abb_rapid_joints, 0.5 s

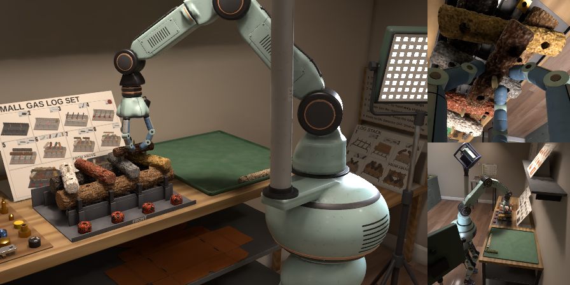R joints -37 33 91 2 57 -145, 409 331 164, -11 2 -99, -99 -1 11, 31, tips 0 -28 146, 17 13 144, -17 13 144. Torso joints 317. Base. Camera -848 1095 636, 73 -62 -30, -64 -77 3
MoveAbsJ [-36.8,33.0,90.6,2.2,57.1,-144.8], vmax, fine, tool0;
g_MoveTo 31.4;
Set_thumb [0.0,-28.2,146.3];
Set_index [17.0,12.9,143.9];
Set_middle [-17.1,13.0,144.0];
Set_torso [316.8];
Set_base [0.0,0.0,0.0];

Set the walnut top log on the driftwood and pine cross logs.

MoveAbsJ [-36.7,34.0,91.2,2.2,55.5,-144.9], vmax, fine, tool0;
g_MoveTo 16.2;
Set_thumb [0.0,-18.0,143.3];
Set_index [13.7,7.6,141.8];
Set_middle [-13.8,7.7,141.9];
